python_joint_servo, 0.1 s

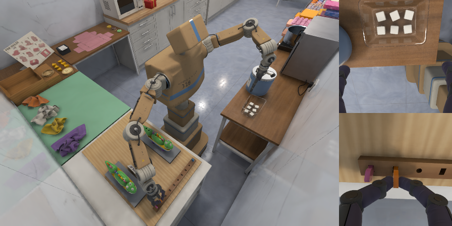R joints 85 71 -117 54 -47 19 -9, 374 -662 861, 25 1 -97, -1 100 0, 1, tips 0 -9 145, 0 9 146. L joints 123 38 -127 88 -75 25 -134, 431 357 1042, 0 0 -100, 0 -100 0, 126, tips 0 75 146, 0 -74 147. Torso joints 546. Base. Camera 585 -722 1915, -44 43 -79, 76 65 -7
right.servo_j([1.489, 1.248, -2.036, 0.946, -0.823, 0.339, -0.155])
right.gripper.move(0.001)
right.move_thumb(0.000, -0.009, 0.145)
right.move_index(0.000, 0.009, 0.146)
left.servo_j([2.147, 0.664, -2.208, 1.542, -1.316, 0.442, -2.347])
left.gripper.move(0.126)
left.move_thumb(0.000, 0.075, 0.146)
left.move_index(0.000, -0.074, 0.147)
torso.move(0.546)
base.move(0.000, 0.000, 0.000)

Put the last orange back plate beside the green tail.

right.servo_j([1.558, 1.279, -2.027, 0.993, -0.892, 0.304, -0.174])
right.gripper.move(0.000)
right.move_thumb(0.000, 0.007, 0.137)
right.move_index(0.000, -0.012, 0.134)
